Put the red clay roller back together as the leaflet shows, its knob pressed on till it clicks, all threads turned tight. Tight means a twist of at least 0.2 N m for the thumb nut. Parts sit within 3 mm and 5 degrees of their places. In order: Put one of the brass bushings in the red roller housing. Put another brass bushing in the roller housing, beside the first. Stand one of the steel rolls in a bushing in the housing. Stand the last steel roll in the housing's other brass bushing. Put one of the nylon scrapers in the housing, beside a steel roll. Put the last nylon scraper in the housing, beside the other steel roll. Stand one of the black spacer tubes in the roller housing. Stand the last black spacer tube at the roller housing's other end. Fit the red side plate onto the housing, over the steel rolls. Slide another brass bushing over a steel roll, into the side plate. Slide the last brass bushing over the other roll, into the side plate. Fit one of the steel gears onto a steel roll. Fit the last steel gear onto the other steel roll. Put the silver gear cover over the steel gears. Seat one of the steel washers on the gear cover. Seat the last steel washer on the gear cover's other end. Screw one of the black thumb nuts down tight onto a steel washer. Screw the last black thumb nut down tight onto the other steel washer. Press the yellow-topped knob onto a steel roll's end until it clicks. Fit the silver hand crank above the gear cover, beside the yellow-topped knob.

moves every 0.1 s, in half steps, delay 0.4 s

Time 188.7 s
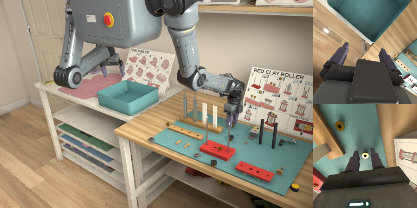C525 R589695575497600504578500563035e531602518 L437636632507597525598498479094e403600538

hold
hold
hold
hold
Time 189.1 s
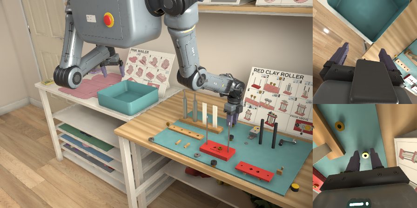C525 R589695575497600504578500562025e531602518 L437636632507597525598498479094e403600538

hold
Re505502487
Re512506477
Re513506475
R500500500e514506477
Re517504480
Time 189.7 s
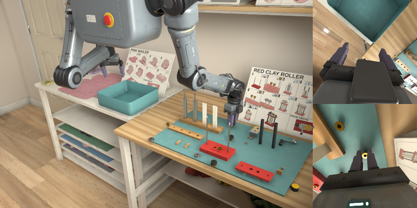C525 R589695575497600504578500562018e531602518 L437636632507597525598498479094e403600538

R500494500
R500480500
R492466491
R480460467500504500500
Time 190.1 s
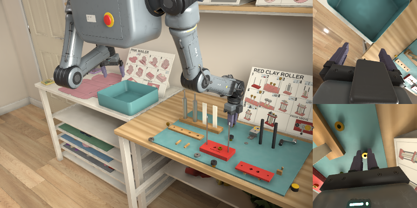C525 R589695575497600504578500562018e534603513 L437636632507597525598498479094e403600538

R463460444500506500500
R452462427500508500500
R446464419498508501500
R444466415498508501500
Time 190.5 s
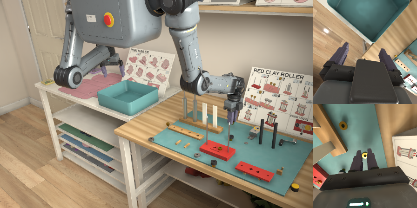C525 R588690573497600504578499562018e533604509 L437636632507597525598498479094e403600538

R444464415499508503500
R442464414501508502500
R442464416500506500500
R444464415498506501500
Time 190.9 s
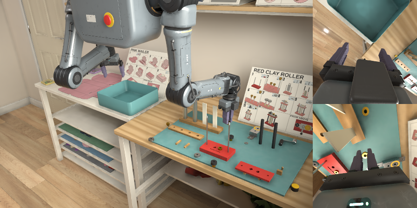C525 R578681558498600504582499558018e518608494 L437636632507597525598498479094e403600538

R448478418498508501500
R450510424500510500500
R460544441500508500500
R479570470e485492491
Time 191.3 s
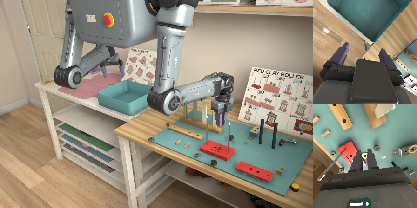C525 R565673539498600505585499553018e502607478 L437636632507597525598498479094e403600538

R495574493500502500500
R502558499500502500500
R498536501
R500514500
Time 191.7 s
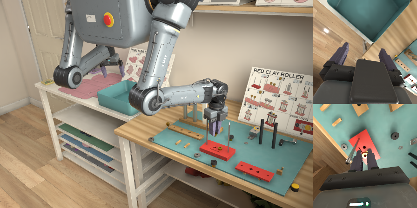C525 R555677525498600505588500548018e487601470 L437636632507597525598498479094e403600538

hold
hold
hold
hold
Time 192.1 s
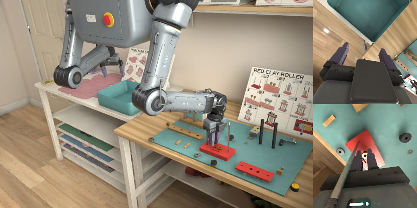C525 R555688524497600505588500547018e489602470 L437636632507597525598498479094e403600538

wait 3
R500502500499498498500
R502506499
R500510500
R499510503
R498510501
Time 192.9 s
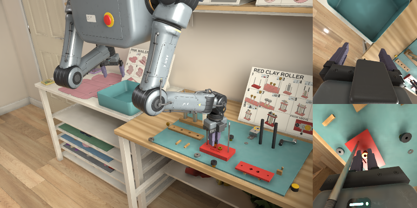C525 R555688524498600505588500547018e489602470 L437636632507597525598498479094e403600538

R501510497
R500498500
hold
hold
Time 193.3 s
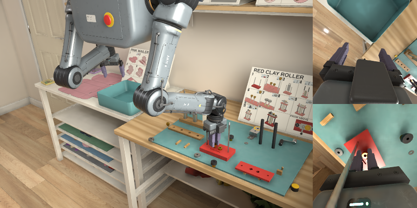C525 R555690525498600504588499548018e490602470 L437636632507597525598498479094e403600538

hold
hold
hold
hold
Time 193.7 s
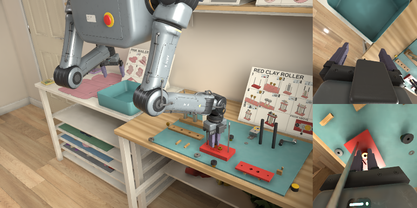C525 R555690524498600504588499548018e490602470 L437636632507597525598498479094e403600538

hold
hold
R502500499
R502502499
hold
hold
R501500502
R498500501
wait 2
R500502500
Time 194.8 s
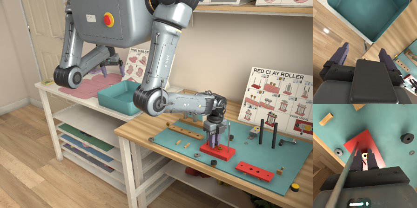C525 R556691524498600504588499548018e490602470 L437636632507597525598498479094e403600538

R500504500
R500506500
R500508500
R498508501
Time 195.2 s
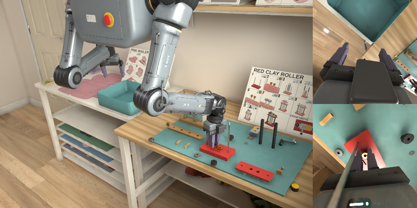C525 R555691524498600504588499548018e490602470 L437636632507597525598498479094e403600538

hold
hold
hold
R500500500500500500510
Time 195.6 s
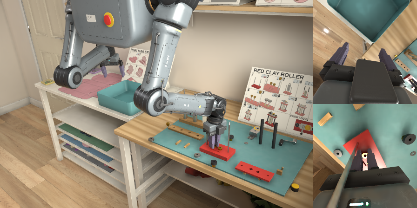C525 R555692524498600504588499548018e491603470 L437636632507597525598498479094e403600538

R500500500500500500508
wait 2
R500492500
R500478500
R500456500
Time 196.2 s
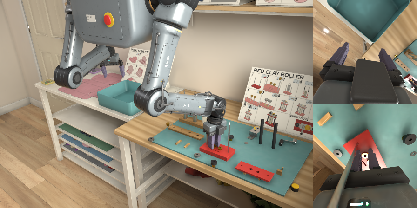C525 R555692524499600504588499548028e491603470 L437636632507597525598498479094e403600538

R503432501
R510416509500498500500
R524410520
R534422540498498501500
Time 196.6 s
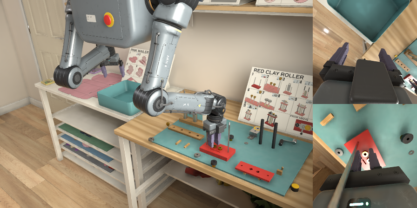C525 R555689524499600504588499548026e490602469 L437636632507597525598498479094e403600538

R539444566498496501500
R528454581498494501497
R502450586499494498500
R477444584499494498500
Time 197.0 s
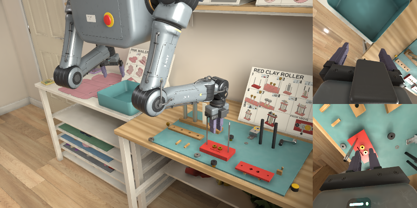C525 R559671528499600504587499549026e489602468 L437636632507597525598498479094e403600538

R466444584e546510531
R463448587500494500500
R462456590498492501500
R460468591498492501500
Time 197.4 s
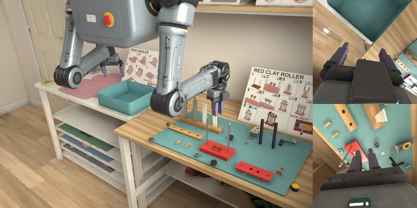C525 R562659545499600503585499552023e504606473 L437636632507597525598498479094e403600538

R458478596500492500500
R458488594498492501500
R460492591498492501500
R470500572500492500500
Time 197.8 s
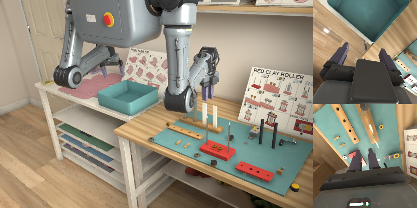C525 R554649564500600502582499557023e515608481 L437636632507597525598498479094e403600538

R481510543
R490512517500498500500
R496506506
hold
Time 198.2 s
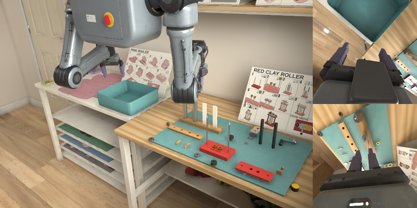C525 R545646584500600500579500561023e522608497 L437636632507596525598498479094e403600538

hold
hold
hold
hold
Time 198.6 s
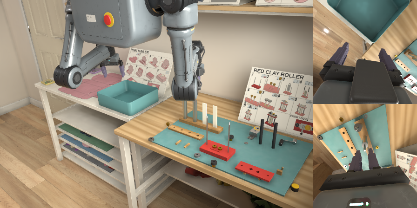C525 R543648588500600500578500563023e522607501 L437636632507597525598498479094e403600538

hold
R500512500
R500524500
R498530501
R498530501
R500532500
R500532500
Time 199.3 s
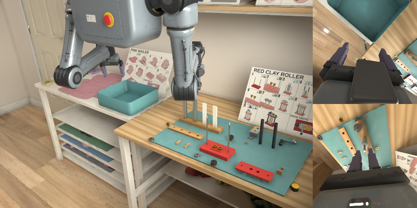C525 R543650588500600500578500563023e522607501 L437636632507597525598498479094e403600538

R500528500
R500522500
R500512500
R500504500
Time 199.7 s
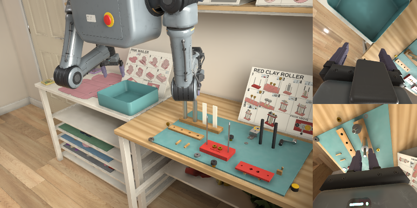C525 R543657588500600500578500563023e522607501 L437636632507597525598498479094e403600538

hold
R499500498500500500477
hold
R500500500
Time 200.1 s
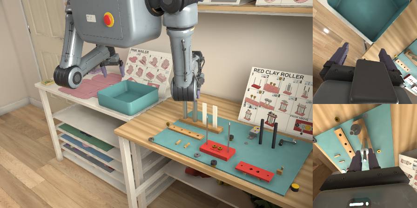C525 R543661588500600500578500563023e522607500 L437636632507597525598498479094e403600538

hold
hold
hold
hold
hold
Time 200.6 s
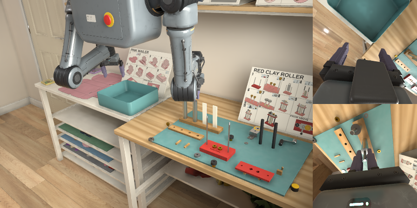C525 R543661588500600500578500563010e522607500 L437636632507597525598498479094e403600538

R500486500
R500472500
R500458500
R499452492500498500500
R497458462500494500500
R496474430500492500500e480508439
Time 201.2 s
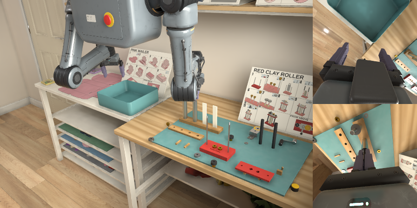C525 R543660588500600500578500563007e522607500 L437636632507597525598498479094e403600538

R497490408500492500500e472506419
R501498402500492500500e469502411
R514500400498492501500
R526502402498492501500
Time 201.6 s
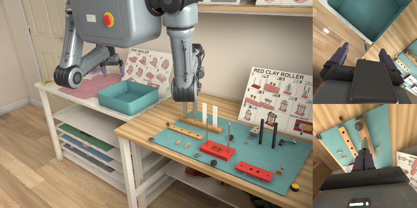C525 R543650585500600500577500564007e522608497 L437636632507596525598498479094e403600538

R540502409500494500500
R550502413499494498500
R555500420499494498500
R550500424500494500500
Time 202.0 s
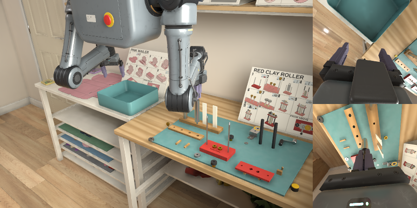C525 R544649564500600501572500569007e515608479 L437636632507597525598498479094e403600538

R530500428500494500500
R510500433
R497500436
R489502439498498501500e448480481
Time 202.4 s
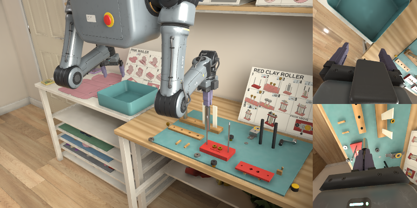C525 R554649545500600501569499572007e506606468 L437636632507597525598498479094e403600538

R491512458e461484490
R496520480e482492494
R501514493e496496495
hold
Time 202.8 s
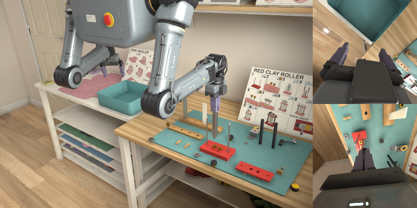C525 R557650529500600501567499574007e495602463 L437636632507597525598498479094e403600538

hold
hold
hold
hold
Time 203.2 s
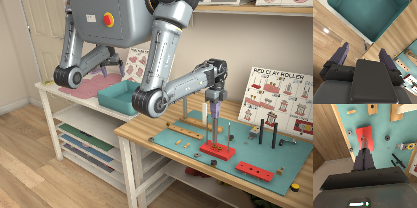C525 R556653523500600500566500575007e490600461 L437636632507597525598498479094e403600538

hold
R500500500
R500502500502500499500
R499504498
R499506498
R500508500
R500508500
R500508500
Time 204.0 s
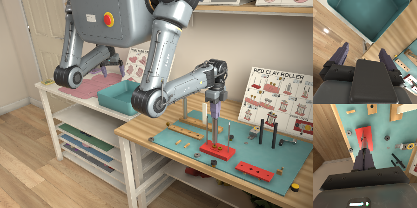C525 R556653523500600501566499575007e490600462 L437636632507597525598498479094e403600538

R500508500
R500508500
R499508498
R497508499
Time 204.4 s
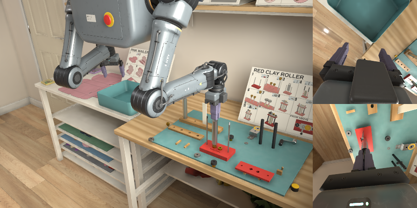C525 R556655523500600501566499575007e489600461 L437636632507597525598498479094e403600538

R497508499
R499506498
hold
hold
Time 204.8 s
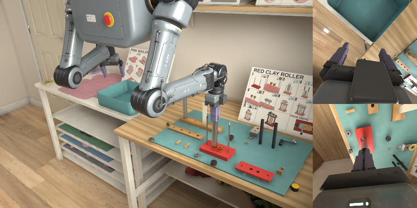C525 R556657523500600501566499575007e489600461 L437636632507597525598498479094e403600538

R500502500500500500510
R500502500500500500507
hold
hold
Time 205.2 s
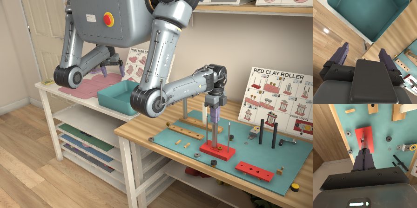C525 R556658523500600501566499575007e489599461 L437636632507597525598498479094e403600538

hold
hold
R500496500
R500486500
R500474500
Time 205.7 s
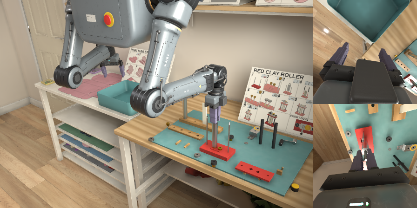C525 R556658523500600501566499575015e489599461 L437636632507597525598498479094e403600538

R498464501
R498458501
R498452501
R498450510498500501509
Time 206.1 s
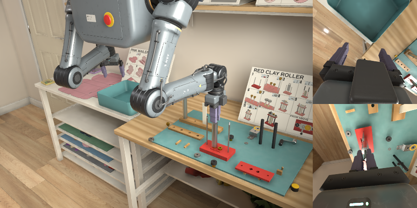C525 R556657523500600501566499575014e489599461 L437636632507597525598498479094e403600538

R488464542
R477482577
R470496593
R470502598
